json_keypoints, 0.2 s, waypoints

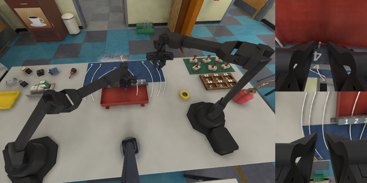R 382 -253 150, 0 2 -100, 16 99 2, 16. L 390 -47 18, 27 -5 -96, 15 99 -1, 21. Camera -91 -16 654, 55 -13 -83, -23 -97 0
{"right": {"points": [381.3, -255.4, 270.0, 379.0, -270.6, 149.6, 384.6, -235.0, 150.4]}, "left": {"points": [358.5, -41.2, 133.3, 393.6, -27.1, 17.6, 387.3, -67.8, 18.1]}}

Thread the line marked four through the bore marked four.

{"right": {"points": [382.2, -254.1, 270.0, 379.2, -270.5, 149.8, 384.6, -235.0, 150.2]}, "left": {"points": [345.9, -43.0, 130.5, 379.3, -39.5, 14.8, 376.2, -59.3, 15.1]}}
